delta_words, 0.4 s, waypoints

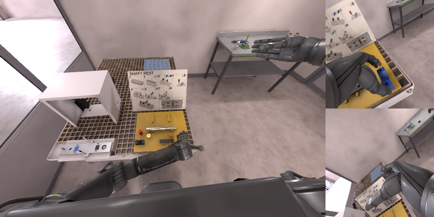R 300 144 362, -89 21 40, 44 24 87, 81, tips 13 -10 103, 18 89 104, 3 90 105, -11 90 102, -24 88 86. L 144 639 248, 29 96 1, 5 0 -100, 64, tips 12 -2 104, 19 -77 105, 5 -79 105, -8 -34 56, -18 -33 50. Base. Camera 1598, 0 79 62, 100 0 0

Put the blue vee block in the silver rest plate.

R right 0 tipaway 0 L down 16 close 14t500492500i500508500m500508500r500500500l500500500
